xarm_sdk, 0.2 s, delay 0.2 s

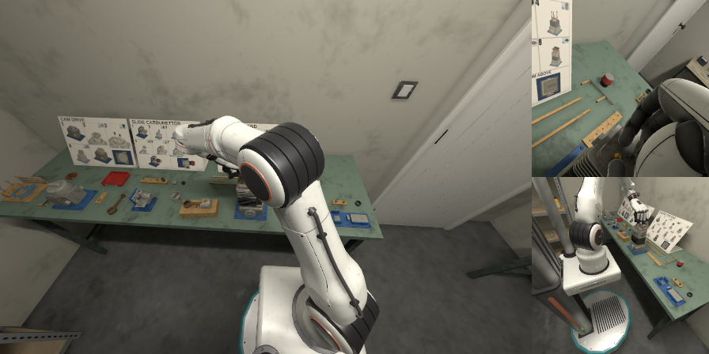R 532 291 1036, 2 -6 -100, 33 -94 7, 8, tips 25 45 155, 25 88 157, 9 62 105, -14 57 94, -30 55 85. Base. Head 3 49. Camera 19 163 1634, 65 3 -76, 5 -100 0
arm.set_servo_cartesian([531.6, 290.9, 1035.6, 176.2, 0.1, 19.2])
arm.set_gripper_position(52)
arm.move_thumb(24.8, 45.1, 154.5)
arm.move_index(25.1, 87.8, 156.6)
arm.move_middle(8.9, 61.8, 105.4)
arm.move_ring(-14.1, 56.6, 94.0)
arm.move_little(-30.4, 55.3, 84.8)
base.move(0.0, 0.0, 0.0)
head.move(3.0, 49.4)

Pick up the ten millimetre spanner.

arm.set_servo_cartesian([531.5, 290.9, 1041.5, 176.2, 0.1, 19.2])
arm.set_gripper_position(51)
arm.move_thumb(24.8, 44.9, 154.7)
arm.move_index(24.6, 87.3, 156.3)
arm.move_middle(8.6, 61.8, 105.7)
arm.move_ring(-13.9, 56.6, 94.3)
arm.move_little(-30.0, 55.4, 84.1)
base.move(-0.1, -0.1, 0.0)
